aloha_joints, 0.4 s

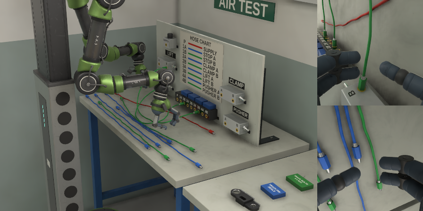R joints 13 -23 117 -11 -112 -12, 312 -299 926, 33 -12 -94, 94 1 33, 24, tips 0 -21 129, 12 20 131, -12 20 131. L joints 25 13 74 10 -93 -113, 497 285 926, 0 -79 -62, -5 62 -79, 24, tips 0 21 130, 12 -20 131, -12 -20 130. Torso joints 791. Base. Camera -658 -2025 1776, 44 83 -35, 88 -47 -1
[0.437, 0.229, 1.287, 0.175, -1.630, -1.971, 0.19, 0.000, 0.021, 0.130, 0.012, -0.020, 0.131, -0.012, -0.020, 0.130, 0.226, -0.409, 2.045, -0.187, -1.961, -0.215, 0.19, 0.000, -0.021, 0.129, 0.012, 0.020, 0.131, -0.012, 0.020, 0.131, 0.791, 0.000, 0.000, 0.000]

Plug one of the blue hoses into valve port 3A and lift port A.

[0.489, 0.034, 1.590, 0.058, -1.737, -1.720, 0.19, 0.000, 0.021, 0.130, 0.012, -0.020, 0.130, -0.012, -0.020, 0.130, 0.227, -0.408, 2.044, -0.187, -1.961, -0.217, 0.19, 0.000, -0.021, 0.129, 0.012, 0.020, 0.131, -0.012, 0.021, 0.130, 0.791, 0.000, 0.000, 0.000]
